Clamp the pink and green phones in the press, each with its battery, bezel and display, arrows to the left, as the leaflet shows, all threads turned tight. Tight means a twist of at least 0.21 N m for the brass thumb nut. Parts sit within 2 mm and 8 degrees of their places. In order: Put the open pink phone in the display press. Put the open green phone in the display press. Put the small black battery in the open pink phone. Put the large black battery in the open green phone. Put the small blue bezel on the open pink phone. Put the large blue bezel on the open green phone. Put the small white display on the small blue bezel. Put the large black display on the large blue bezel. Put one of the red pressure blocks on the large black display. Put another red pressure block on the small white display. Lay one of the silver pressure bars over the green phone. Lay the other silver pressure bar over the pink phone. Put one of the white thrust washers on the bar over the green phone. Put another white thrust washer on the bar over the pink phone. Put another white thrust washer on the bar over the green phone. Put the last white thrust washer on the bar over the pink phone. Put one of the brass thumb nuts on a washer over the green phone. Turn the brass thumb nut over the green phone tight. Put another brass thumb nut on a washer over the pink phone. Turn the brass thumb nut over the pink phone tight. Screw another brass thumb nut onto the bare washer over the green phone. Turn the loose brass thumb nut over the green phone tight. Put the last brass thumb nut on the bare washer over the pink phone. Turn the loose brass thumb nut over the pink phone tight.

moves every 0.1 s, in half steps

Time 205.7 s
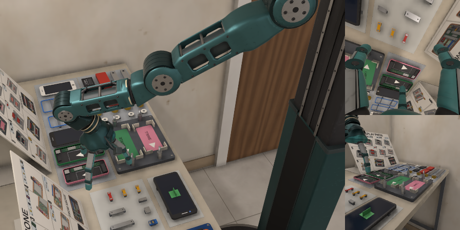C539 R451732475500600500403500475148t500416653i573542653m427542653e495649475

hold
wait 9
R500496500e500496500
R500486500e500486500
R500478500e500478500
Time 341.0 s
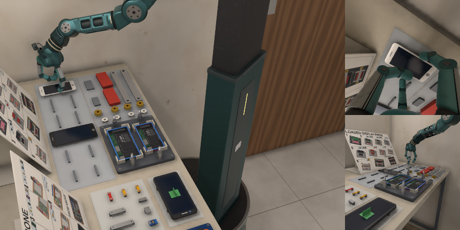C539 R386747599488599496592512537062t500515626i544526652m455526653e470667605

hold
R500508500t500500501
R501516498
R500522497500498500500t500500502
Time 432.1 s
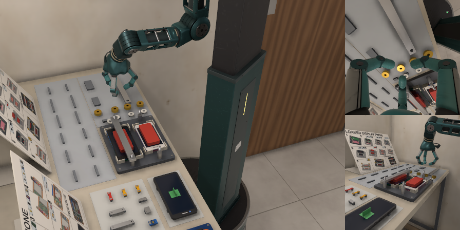C539 R453740583501600499578499438038t500473637i524514636m476514636e524683605

R485518626
R487538600
R491552568
R496540535502498501500
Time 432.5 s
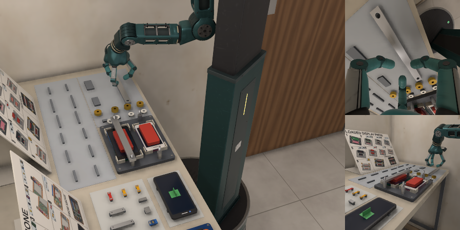C539 R451747605501600499578499438038t500473637i524514636m476514636e529682604

R497516510
hold
hold
hold
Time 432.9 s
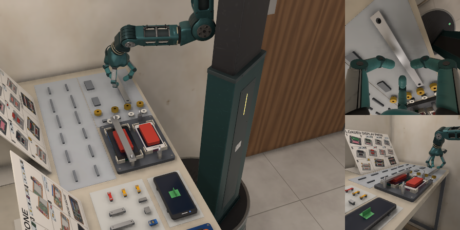C539 R451749606500600500579500439038t500473637i524514636m476514636e529682604

hold
hold
R500508500
R500516500
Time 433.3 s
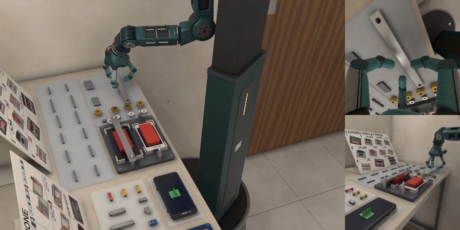C539 R451750606500600500579500439038t500473637i524514636m476514636e529682604

R502526501
R502534501
R502530501
R500520500
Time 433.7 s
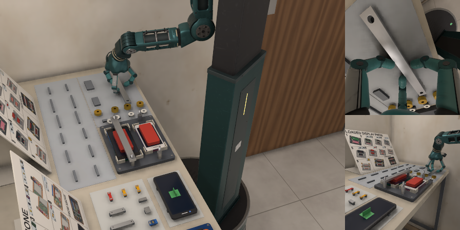C539 R451756607500600500579500439038t500473636i524514636m476514636e528683603

R500512500
R500508500
hold
R500504500500502500500
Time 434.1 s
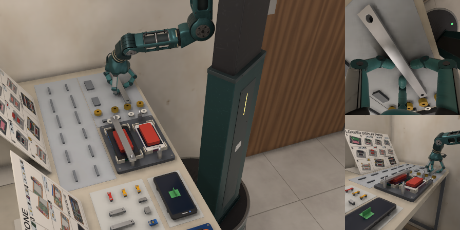C539 R451757607500600500579500438038t500473636i524514636m476514636e528683603

Ri500500501m500500501
R500504500500500500500t500499501
hold
Rt500502501i498499501m502499501
Rt500504500i496498500m504498500
Rt500504500
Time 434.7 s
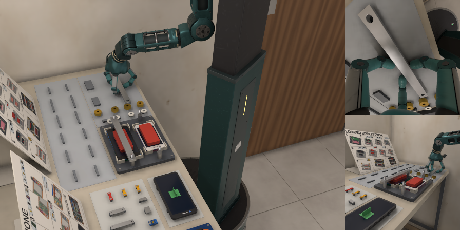C539 R451757607500600500579500438034t500475636i522513636m478513636e528683603

Rt500504500i496498500m504498500
Rt500498500i500500501m504498500
hold
Rm504498500
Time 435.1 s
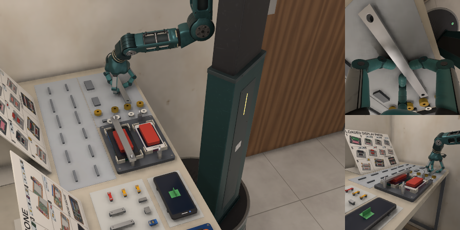C539 R451757606500600500579500438031t500474636i522512636m481511636e528683603

Rm504498500
Rm504498500
Rt500502500i499499500m501499500
Rt500504499i495497498m504498498
Rt500506498i492496496m507496496
Rt500505497i492495495m508496495
Rt500503498i492495496
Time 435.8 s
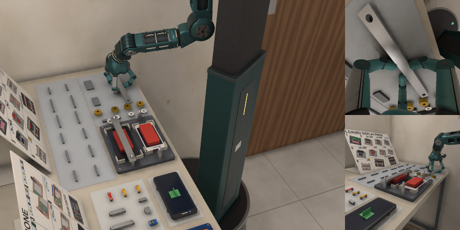C539 R451758607500600500579500438026t500479634i521512635m483510635e528683603

hold
hold
R502488501
R502476501
R500472500
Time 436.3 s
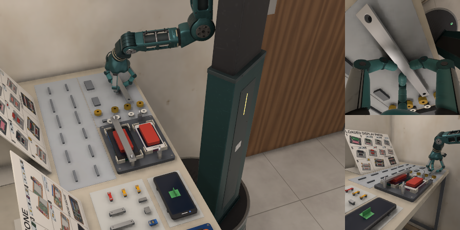C539 R451755607500600500579500438026t500479634i522513636m484509635e529683604

R501476498
R501486498
R500494500
hold
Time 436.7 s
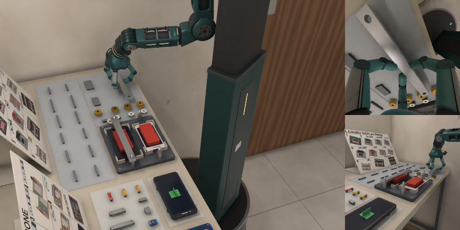C539 R451752606500600500579500438026t500479634i522513636m484509635e529682604

hold
hold
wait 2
R500490500
R501474498
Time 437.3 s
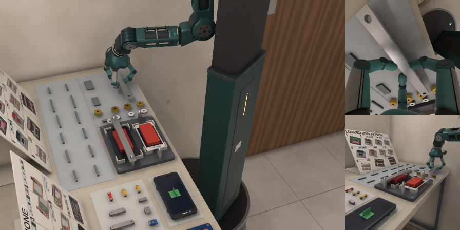C539 R451750607500600500579500438026t500479634i522513636m484509635e529682604

R507450488
R512434471
R523444440
R535464411
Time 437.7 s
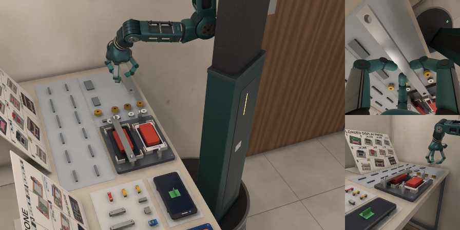C539 R455739597499600500579501438026t500479634i522513636m484509635e532682606

R543484392500502497500
R547494385
R547500385498502499500
R547502385
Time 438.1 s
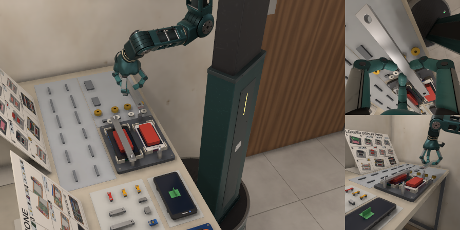C539 R465738574499600501578501437026t500479634i522513636m484509635e527682609

R547502385498502499500
R546500382
R546500382
R547500385500502497500
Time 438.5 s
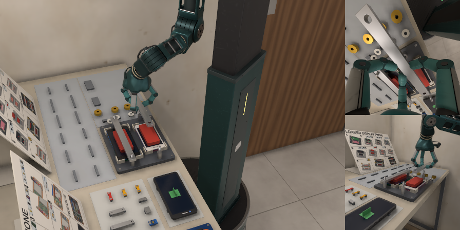C539 R474738549499600501577501437026t500479634i522513636m484509635e518683599

R546500389
R541500398
R528508426
R517516458
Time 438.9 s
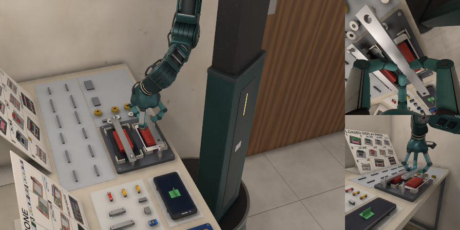C539 R482739531499600501577501436026t500479634i522513636m484509635e514681583

R508512483
hold
hold
R500500500
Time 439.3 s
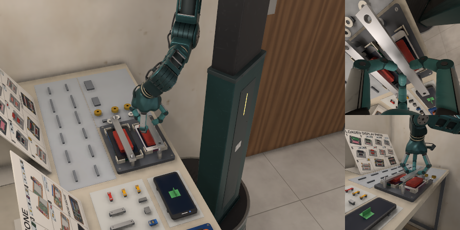C539 R483740529500600501577500436026t500479634i522513636m484509635e514680581

hold
hold
hold
hold
R499502502
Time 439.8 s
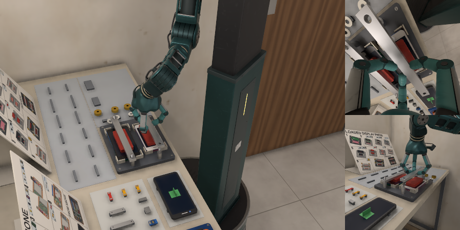C539 R483740529500600500577500436026t500479634i522513636m484509635e514680581

R500508500
R500516500500502500500
R500522500
R500524500
